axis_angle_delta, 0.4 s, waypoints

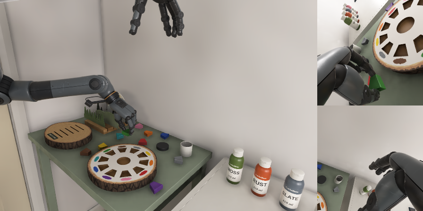R 504 -23 467, 0 0 -100, 100 0 0, 96, tips 17 -13 122, 29 106 123, 6 107 125, -18 107 121. L 532 213 72, 23 10 -97, -44 90 -2, 13, tips 16 -26 123, 25 -68 125, 6 -44 67, -13 -40 59. Camera 204 -500 453, 53 78 -33, 83 -55 3

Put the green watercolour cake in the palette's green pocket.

right position: 0.0 0.0 0.1; rotation: -0.40 -0.85 0.35 0.1; thumb: 0.0 0.0 0.0
left position: -7.6 -7.0 0.0; rotation: 0.50 0.10 0.86 5.6; gripper: 0.0; thumb: 0.2 -1.1 -0.2; index: -0.1 1.1 -0.3; middle: 0.0 0.0 -0.3; ring: 0.0 -0.1 -0.2
